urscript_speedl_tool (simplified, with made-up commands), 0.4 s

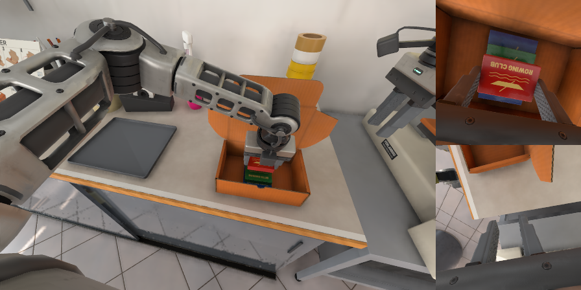R 336 217 268, -8 100 1, 18 0 98, 29. L 126 383 302, 4 97 24, 98 0 -17, 73. Base. Head 14 46. Camera 459, 0 72 70, 100 0 0

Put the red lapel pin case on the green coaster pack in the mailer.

right: speedl(in_tool([0.000, 0.000, 0.000, 0.00, 0.00, 0.00]), a=5)
right: rq_move(188)
left: speedl(in_tool([-0.016, -0.001, 0.058, 0.00, 0.00, 0.00]), a=5)
left: rq_move(38)
set_base([0.000, 0.000, 0.000])
set_head([0.00, 0.00])
